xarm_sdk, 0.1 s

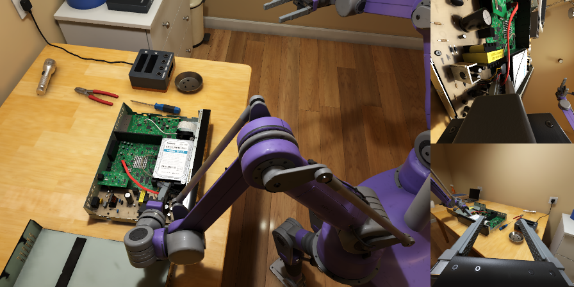R 554 -101 296, 16 98 -7, 98 -17 -7, 80. L 333 467 50, 65 -59 -49, 36 -33 87, 10. Camera -110 615 897, 47 -34 -81, -58 -81 1
right.set_servo_cartesian([553.7, -101.0, 295.9, -135.2, -84.3, 35.7])
right.set_gripper_position(850)
left.set_servo_cartesian([333.3, 467.2, 50.2, 119.4, -0.2, 47.7])
left.set_gripper_position(108)

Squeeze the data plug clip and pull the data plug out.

right.set_servo_cartesian([554.0, -101.2, 295.7, -135.0, -84.3, 35.5])
left.set_servo_cartesian([330.6, 470.3, 49.3, 120.0, -0.2, 47.7])
left.set_gripper_position(64)
